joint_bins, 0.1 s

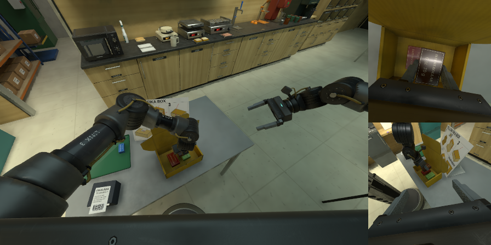R joints 92 69 -102 94 -45 47 -140, 503 -339 380, 3 83 -56, 100 -1 4, 110. L joints 77 -9 -118 85 -73 -28 31, 478 13 125, 31 14 -94, 40 -92 0, 53. Torso joints 916. Base. Camera 127 -2 807, 64 -1 -77, -2 -100 0

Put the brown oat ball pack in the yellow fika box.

128 128 128 128 128 128 128 255 126 124 128 118 128 130 126 88 128 128 128 128
